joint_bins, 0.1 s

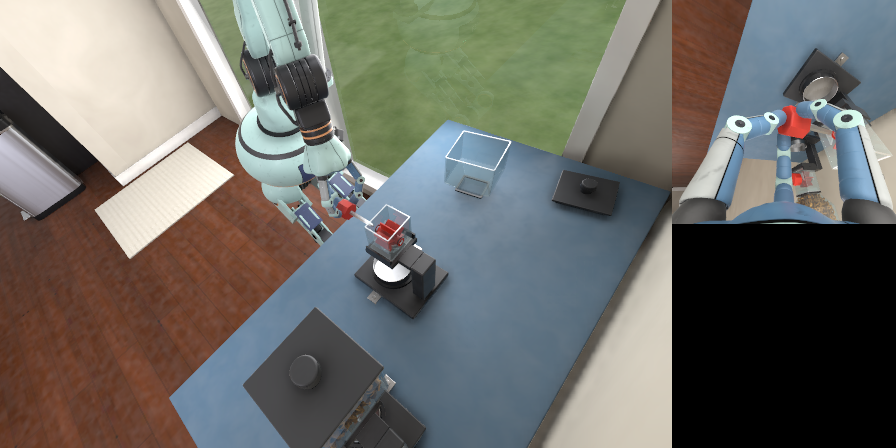R joints 25 1 128 3 23 -27, 357 -183 162, 25 -17 -95, 97 2 25, 22, tips 0 -5 145, 22 12 146, -23 13 146. Torso joints 175. Base. Camera 747 -443 686, -54 32 -78, 71 67 -22

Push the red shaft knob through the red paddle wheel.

125 129 127 120 126 139 13 128 128 128 128 128 128 128 128 128 128 128 128 128
